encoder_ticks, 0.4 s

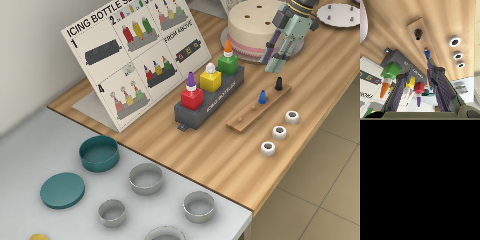R joints 62 84 -66 135 95 -85 17, 609 99 120, 25 37 -89, -83 56 0, 34. Torso joints 608. Base. Camera 176 1087 869, 45 -60 -66, -82 -56 -5
2758,3005,1295,3584,3130,1079,2236,34,608,0,0,2048

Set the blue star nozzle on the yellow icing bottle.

2788,2956,1260,3639,3103,1101,2194,34,608,0,0,2048
